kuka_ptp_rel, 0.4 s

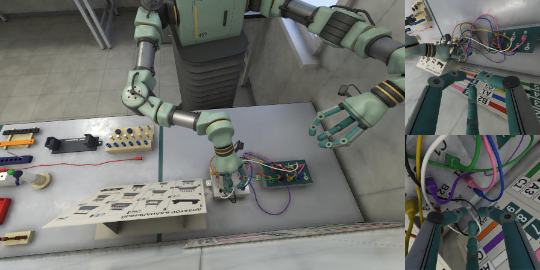R joints 76 24 -78 82 71 -82 76, 706 -105 123, 61 8 -79, 78 11 61, 22, tips 0 -19 146, 17 10 146, -17 10 146. L joints 95 22 -67 42 142 -110 -21, 678 138 319, 11 -60 -79, -14 78 -61, 27, tips 0 21 146, 19 -11 147, -19 -11 146. Torso joints 353. Base. Camera 802 -242 777, -44 12 -89, 28 96 0

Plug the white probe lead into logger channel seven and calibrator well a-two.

R: PTP_REL {A1 -2.27, A2 -0.14, A3 -0.28, A4 -0.75, A5 -2.80, A6 2.25, A7 -0.49}
R: GRIP(23.8)
R: SET_thumb({thumb_x 0.0, thumb_y -1.9, thumb_z 1.0})
R: SET_index({index_x 2.1, index_y 0.5, index_z 1.2})
R: SET_middle({middle_x -2.0, middle_y 0.9, middle_z 1.3})
L: GRIP(27.5)
